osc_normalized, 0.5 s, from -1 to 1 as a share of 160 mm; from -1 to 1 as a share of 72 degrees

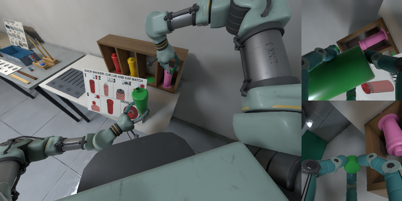R 539 -259 1090, -3 -43 -90, 92 -37 15, 20, tips 0 -17 145, 16 9 145, -16 9 146. L 393 -56 978, 48 -88 -1, -3 -1 -100, 56, tips 0 32 145, 32 -18 146, -34 -21 146. Base. Head -15 52. Camera 99 -19 1437, 59 -16 -79, -26 -97 0

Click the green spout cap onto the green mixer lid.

[-0.421, 0.460, 0.316, 0.130, 0.014, 0.098, 0.93, 0.000, 0.000, 0.000, 0.000, 0.000, 0.000, 0.000, 0.000, 0.000, -0.069, -0.085, -0.035, 0.004, -0.002, -0.043, 0.42, 0.000, 0.000, 0.000, 0.000, 0.000, 0.000, 0.000, 0.000, 0.000, 0.000, 0.000, 0.000, 0.000, 0.000]
